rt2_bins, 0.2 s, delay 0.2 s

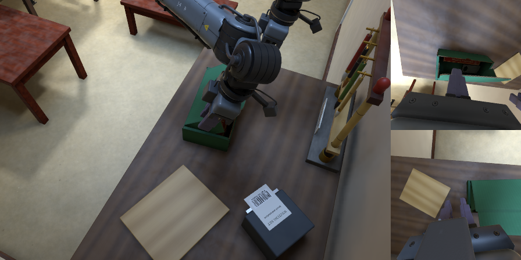R 538 -275 199, -19 -34 -92, -87 49 0, 22. L 398 -64 192, 0 -27 -96, 80 -58 17, 0. Base. Camera 895 -438 760, -51 19 -84, 35 94 0

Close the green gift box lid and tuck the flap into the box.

0 103 133 118 142 113 145 53 133 134 110 128 128 128 255 128 128 128
